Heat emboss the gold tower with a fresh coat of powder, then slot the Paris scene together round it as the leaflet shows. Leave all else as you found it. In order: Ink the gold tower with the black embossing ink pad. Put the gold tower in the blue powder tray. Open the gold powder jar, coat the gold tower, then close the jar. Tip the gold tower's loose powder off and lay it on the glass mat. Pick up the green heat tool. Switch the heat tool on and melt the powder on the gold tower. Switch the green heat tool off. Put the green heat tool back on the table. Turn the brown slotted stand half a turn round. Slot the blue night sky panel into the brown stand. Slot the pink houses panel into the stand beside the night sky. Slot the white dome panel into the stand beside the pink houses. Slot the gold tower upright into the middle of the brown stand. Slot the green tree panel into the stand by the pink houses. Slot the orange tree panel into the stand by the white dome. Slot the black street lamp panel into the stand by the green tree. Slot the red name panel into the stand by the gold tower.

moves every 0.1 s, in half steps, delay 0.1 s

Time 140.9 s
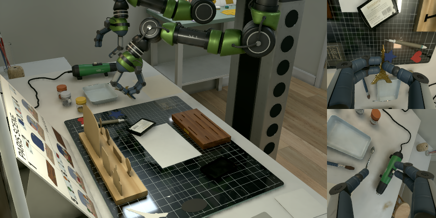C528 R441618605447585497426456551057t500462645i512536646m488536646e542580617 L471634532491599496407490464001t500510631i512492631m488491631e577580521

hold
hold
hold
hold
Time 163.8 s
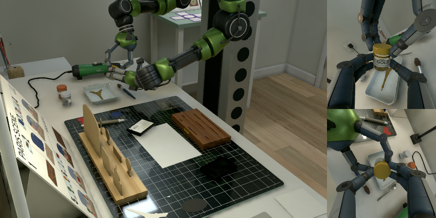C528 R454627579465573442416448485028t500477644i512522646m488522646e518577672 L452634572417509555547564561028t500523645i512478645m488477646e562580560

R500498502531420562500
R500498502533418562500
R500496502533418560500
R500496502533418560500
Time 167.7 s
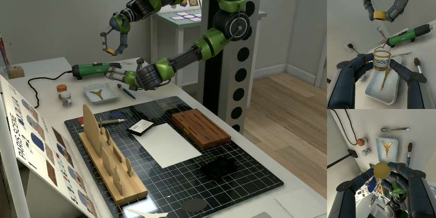C528 R449615592466579448574556537028t500477644i512522646m488522646e532565695 L452635572417509555547564561028t500523645i512478645m488477646e562580560

L474500482470538512500
L468502478462548514500
L464500476458554514500
L464500474456554516500
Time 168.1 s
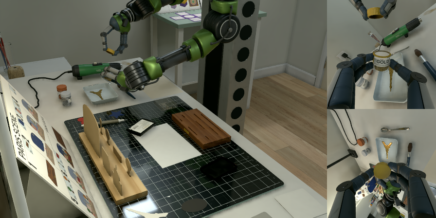C528 R449615592466578448574556537028t500477644i512522646m488522646e532565695 L449635570431515571554576537028t500523645i512478645m488477646e553580556

L464500476456554516500
L464498478456554516500
L464498478456556514500
L464498478456556514500
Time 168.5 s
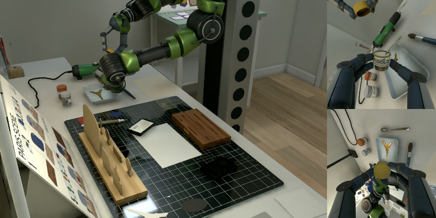C528 R449615592466579448574556537028t500477644i512522646m488522646e532565695 L443635566454530584552586498028t500523645i512478645m488477646e538579550

L464498478456554516500
L464498480456554516500
L464498482456554516500
L466498482456554516500
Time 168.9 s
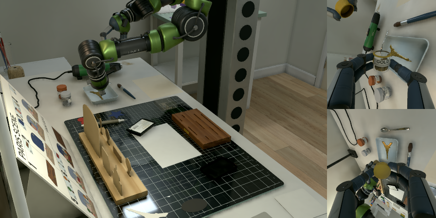C528 R448615592466579448574556537028t500477644i512522646m488522646e532565695 L437636562479549585537584460028t500523645i512478645m488477646e524576547

L472502484460548520500
L478506486464542524500
L490516490472528534500
L500522494480518542500
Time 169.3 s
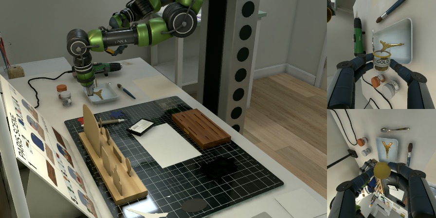C528 R448615592466579448574556537028t500477644i512522646m488522646e532565695 L432637559495567574512574434028t500523645i512478645m488477646e516573547

L510526498488508548500
L514522500492502548500
L512514500496498540500
L510508502498498530500
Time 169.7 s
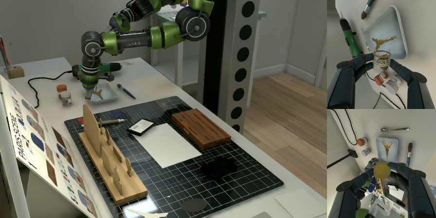C528 R449615592466578448574556537028t500477644i512522646m488522646e532565695 L433642558481570569489568428028t500523645i512478645m488477646e527577550

L502500512500498520500
L496498522500500512500
L490498530500500508500
L488498532
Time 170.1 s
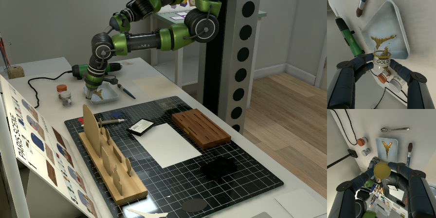C528 R449615592466579448574556537028t500477644i512522646m488522646e532565695 L433642560472567569481566427028t500523645i512478645m488477646e535579552

L486500536
L486498536
L486498540
L488498542
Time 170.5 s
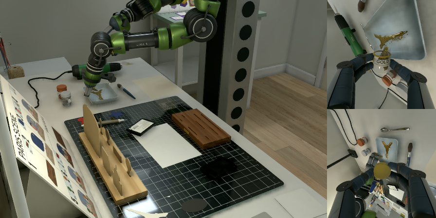C528 R448615592466579448574556537028t500477644i512522646m488522646e532565695 L430642566471567569480566427028t500523645i512478645m488477646e534578553

L490498548500500502500
L491498554
L495498556
L499498554
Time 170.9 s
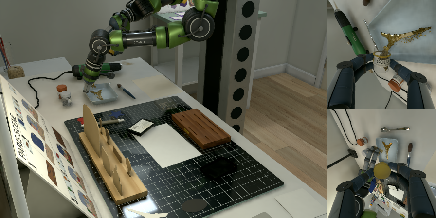C528 R448615592466579448574556537028t500477644i512522646m488522646e532565695 L428642575471567568480566427028t500523645i512478645m488477646e532578554

L502498548
L504498542
L502498524500500502500
L502498504
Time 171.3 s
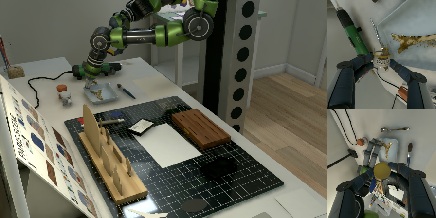C528 R448615592466579448574556537028t500477644i512522646m488522646e532565695 L427642583471567568480566427028t500523645i512478645m488477646e532578556

L498498478
L492498464
L478500462
L466498470500500502500
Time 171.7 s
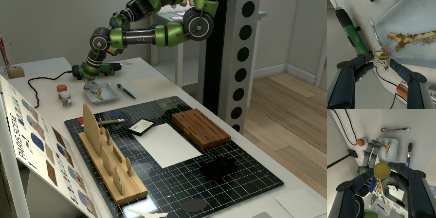C528 R449615592466578448574556537028t500477644i512522646m488522646e532565695 L427642580470567568479565427028t500523645i512478645m488477646e532578556

L458498490
L458498506
L468498514
L482498510
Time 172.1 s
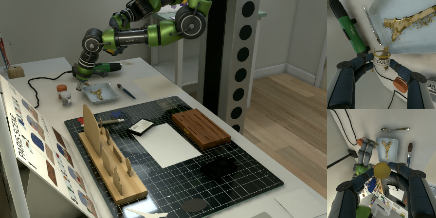C528 R448615592466579448574556537028t500477644i512522646m488522646e532565695 L419642578470566569479565427028t500523645i512478645m488477646e525576555

L504498498500500502500
L520498486
L534498474
L540498468
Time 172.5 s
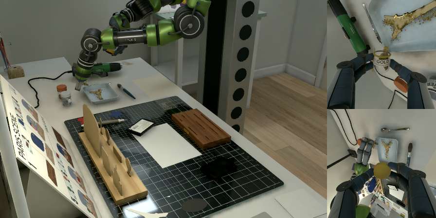C528 R448615592466578448574556537028t500477644i512522646m488522646e532565695 L420642578470566568478565427028t500523645i512478645m488477646e524576555

L544498464
L542498460500500502500
L538498460
L532500460
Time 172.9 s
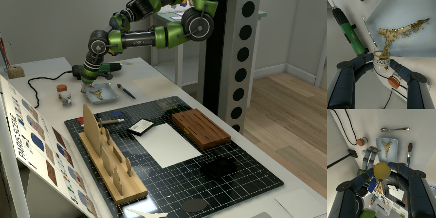C528 R448615592466579448574556537028t500477644i512522646m488522646e532565695 L427642571469566568478565427028t500523645i512478645m488477646e531578554

L526500462
L520500464
L514498476
L508498488
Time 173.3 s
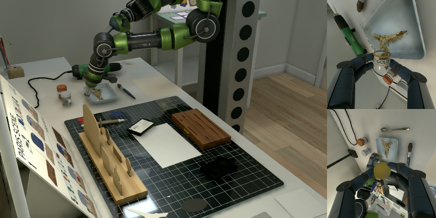C528 R449615592466578448574556537028t500477644i512522646m488522646e532565695 L431642565469566568478565427028t500523645i512478645m488477646e536579553

hold
hold
hold
hold
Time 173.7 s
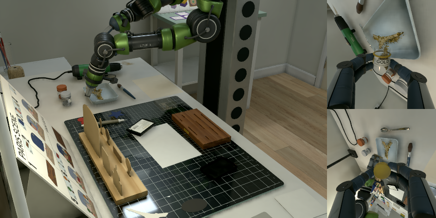C528 R448615592466579448574556537028t500477644i512522646m488522646e532565695 L431642564469566568478565427028t500523645i512478645m488477646e537579553

hold
L502498498
hold
hold
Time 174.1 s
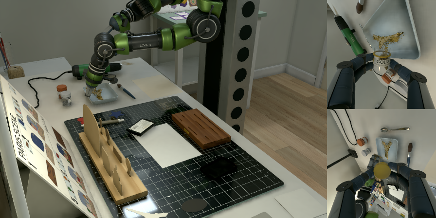C528 R448615592466579448574556537028t500477644i512522646m488522646e532565695 L431642564469566568478565427028t500523645i512478645m488477646e537579553

hold
hold
L506500490500500502500
L510500480
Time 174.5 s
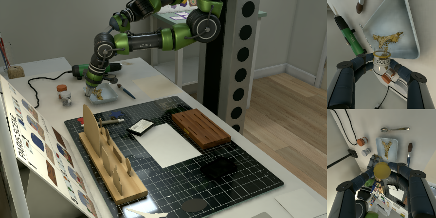C528 R449615592466579448574556537028t500477644i512522646m488522646e532565695 L431641564469566568478565427028t500523645i512478645m488477646e537579553

L514500474
L514498474
L512498480
L508498488500500502500
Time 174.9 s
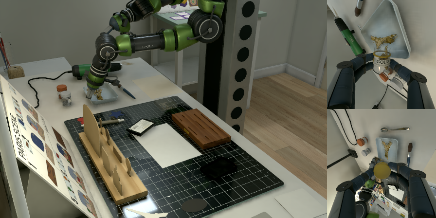C528 R449615592466579448574556537028t500477644i512522646m488522646e532565695 L433642560468566568477565427028t500523645i512478645m488477646e538579553

L500498502
L494498518
L488498528
L486498534
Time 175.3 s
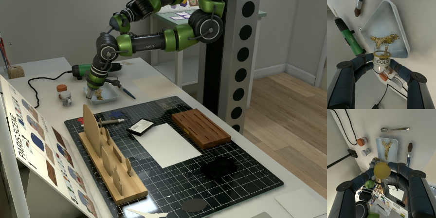C528 R449615592466579448574556537028t500477644i512522646m488522646e532565695 L433641560468565568477565427028t500523645i512478645m488477646e538579553

L486498534500500502500
L486498536
L486498538
L488498542
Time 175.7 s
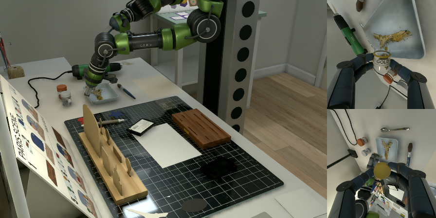C528 R448615592466579448574556537028t500477644i512522646m488522646e532565695 L430641566467565568476564427028t500523645i512478645m488477646e537579554

L490500550500500502500
L491500554
L495498556
L499498554
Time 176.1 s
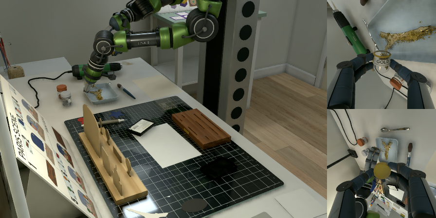C528 R448615592466579448574556537028t500477644i512522646m488522646e532565695 L428642575467565568476564427028t500523645i512478645m488477646e536579555

L504498548
L504498542500500502500
Rt500525491i500475489
L500498504
